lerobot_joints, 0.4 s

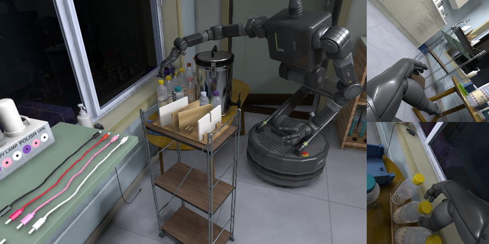R joints 65 75 -51 83 65 -52 23, 587 -545 672, -1 -3 -100, 97 -23 0, 44, tips 15 16 124, 24 76 125, 6 76 125, -10 41 60, -21 39 55. L joints -17 9 -30 63 27 70 69, 223 113 420, 76 -65 0, -65 -76 -1, 96, tips 15 10 123, 21 -104 125, 3 -103 125, -13 -104 122, -28 -101 104. Torso joints 97. Base. Camera 1344 900 1278, -44 -74 -51, -84 54 -6
{"right_j1.pos": 65.3, "right_j2.pos": 74.8, "right_j3.pos": -50.9, "right_j4.pos": 83.0, "right_j5.pos": 64.9, "right_j6.pos": -51.8, "right_j7.pos": 23.0, "right_grip.pos": 46, "right_thumb_x.pos": 15.2, "right_thumb_y.pos": 16.3, "right_thumb_z.pos": 124.2, "right_index_x.pos": 24.1, "right_index_y.pos": 75.6, "right_index_z.pos": 125.0, "right_middle_x.pos": 6.0, "right_middle_y.pos": 75.8, "right_middle_z.pos": 125.2, "right_ring_x.pos": -9.9, "right_ring_y.pos": 40.5, "right_ring_z.pos": 60.1, "right_little_x.pos": -21.3, "right_little_y.pos": 39.4, "right_little_z.pos": 54.6, "left_j1.pos": -17.1, "left_j2.pos": 9.1, "left_j3.pos": -29.9, "left_j4.pos": 62.6, "left_j5.pos": 27.0, "left_j6.pos": 69.9, "left_j7.pos": 68.5, "left_grip.pos": 100, "left_thumb_x.pos": 14.5, "left_thumb_y.pos": 10.3, "left_thumb_z.pos": 123.3, "left_index_x.pos": 21.1, "left_index_y.pos": -103.7, "left_index_z.pos": 124.8, "left_middle_x.pos": 3.4, "left_middle_y.pos": -103.4, "left_middle_z.pos": 124.9, "left_ring_x.pos": -12.6, "left_ring_y.pos": -104.0, "left_ring_z.pos": 121.9, "left_little_x.pos": -28.0, "left_little_y.pos": -101.2, "left_little_z.pos": 104.0, "t1.pos": 97.2, "forward.pos": 0.0, "left.pos": 0.0, "turn_left.pos": 0.0}

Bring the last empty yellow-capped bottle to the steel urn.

{"right_j1.pos": 66.7, "right_j2.pos": 74.9, "right_j3.pos": -50.2, "right_j4.pos": 83.3, "right_j5.pos": 65.7, "right_j6.pos": -53.7, "right_j7.pos": 21.9, "right_grip.pos": 45, "right_thumb_x.pos": 15.3, "right_thumb_y.pos": 17.0, "right_thumb_z.pos": 124.3, "right_index_x.pos": 24.0, "right_index_y.pos": 75.8, "right_index_z.pos": 125.0, "right_middle_x.pos": 5.9, "right_middle_y.pos": 75.6, "right_middle_z.pos": 125.1, "right_ring_x.pos": -9.9, "right_ring_y.pos": 40.7, "right_ring_z.pos": 64.2, "right_little_x.pos": -21.4, "right_little_y.pos": 39.4, "right_little_z.pos": 58.8, "left_j1.pos": -17.1, "left_j2.pos": 9.1, "left_j3.pos": -29.9, "left_j4.pos": 62.7, "left_j5.pos": 27.1, "left_j6.pos": 69.9, "left_j7.pos": 68.5, "left_grip.pos": 100, "left_thumb_x.pos": 14.5, "left_thumb_y.pos": 9.7, "left_thumb_z.pos": 123.0, "left_index_x.pos": 21.1, "left_index_y.pos": -104.0, "left_index_z.pos": 124.7, "left_middle_x.pos": 3.5, "left_middle_y.pos": -103.6, "left_middle_z.pos": 124.9, "left_ring_x.pos": -12.6, "left_ring_y.pos": -104.2, "left_ring_z.pos": 121.8, "left_little_x.pos": -28.3, "left_little_y.pos": -103.0, "left_little_z.pos": 103.2, "t1.pos": 97.2, "forward.pos": 0.0, "left.pos": 0.0, "turn_left.pos": 0.0}
